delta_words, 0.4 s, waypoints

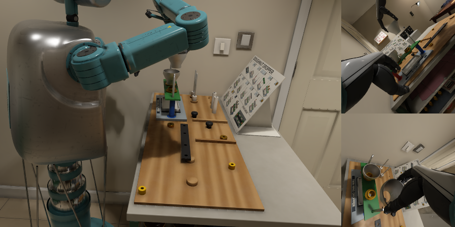R 42 223 1152, 0 100 -1, 71 1 71, 77, tips 14 -3 125, 21 89 126, 4 89 125. L -182 390 1316, 41 91 -11, -88 42 22, 54, tips 15 -12 125, 21 -81 126, 4 -82 125. Base. Camera 532, 3 41 91, 100 -7 0

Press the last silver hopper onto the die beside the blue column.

R left 12 down 49 away 32 tipaway 1 ccw 1 close 15t501524502i499484499m500492499 L right 0 open 1t500500500i500500500m500500500 B500500500
